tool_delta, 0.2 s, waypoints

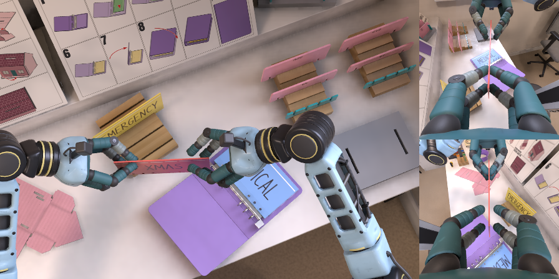R -10 1057 247, -80 60 -5, -4 2 100, 13, tips 19 -14 131, 19 15 132, -19 15 131, -19 -15 131. L -146 1063 242, 84 55 5, 7 -1 -100, 0, tips 19 6 130, 19 -6 131, -19 -6 130, -19 5 130. Base. Camera 1310, 1 96 26, 100 -1 0

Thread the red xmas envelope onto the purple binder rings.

R500500500501500499494t500505500i500494499m500496500r500504500 L500500500501500500500t500479488i500534475m500533476r500468475 B499501500
